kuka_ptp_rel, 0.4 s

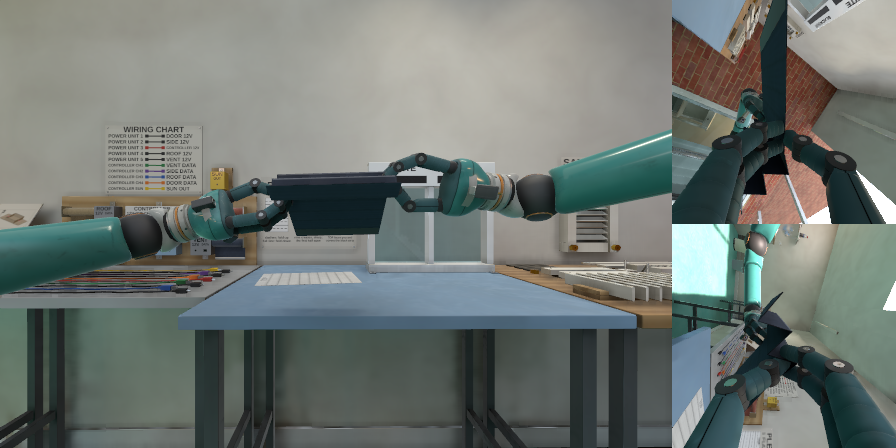R joints 101 70 -82 80 21 61 56, 588 -85 1050, 0 99 12, -25 -12 96, 0, tips 0 -1 144, 12 4 145, -12 3 146. L joints 69 49 -27 74 -20 57 -59, 626 92 1027, 13 -95 28, 47 31 83, 0, tips 0 6 145, 12 -7 146, -12 -6 146. Torso joints 384. Base. Head 0 0. Camera 185 0 981, 100 0 0, 0 -100 0

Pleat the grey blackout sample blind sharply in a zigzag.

R: PTP_REL {A1 0.55, A2 1.32, A3 -0.14, A4 2.14, A5 0.89, A6 -0.76, A7 2.89}
R: GRIP(0.5)
R: SET_thumb({thumb_x 0.0, thumb_y 5.7, thumb_z -5.6})
R: SET_index({index_x 0.0, index_y -5.7, index_z -4.5})
R: SET_middle({middle_x 0.0, middle_y -5.9, middle_z -4.0})
L: PTP_REL {A1 6.92, A2 -7.27, A3 6.82, A4 -14.20, A5 -7.76, A6 19.65, A7 -33.69}
